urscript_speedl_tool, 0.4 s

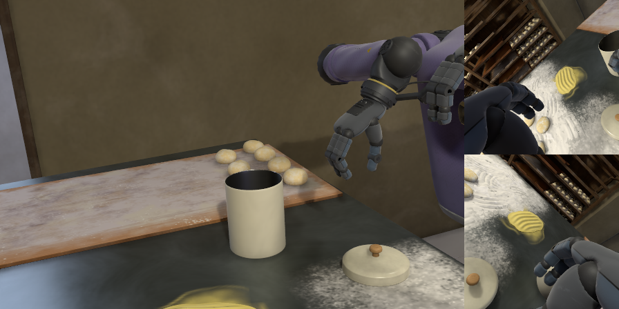R 194 322 876, 0 100 1, -94 1 -35, 41, tips 17 12 106, 26 69 106, 7 69 106. L 312 188 717, 0 100 0, 93 0 36, 83, tips 17 11 104, 26 -92 107, 7 -92 107. Camera 482, -2 31 95, 100 7 0

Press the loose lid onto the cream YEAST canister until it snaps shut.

speedl(in_tool([0.152, 0.026, 0.113, 0.00, 0.00, 0.00]), a=5) # right
rq_move(128) # right
set_thumb([0.000, 0.000, 0.000]) # right
set_index([0.000, 0.000, 0.000]) # right
set_middle([0.000, 0.000, 0.000]) # right
speedl(in_tool([0.000, 0.000, 0.000, 0.00, 0.00, 0.00]), a=5) # left
rq_move(0) # left
set_thumb([0.000, 0.000, 0.000]) # left
set_index([0.000, 0.000, 0.000]) # left
set_middle([0.000, 0.000, 0.000]) # left
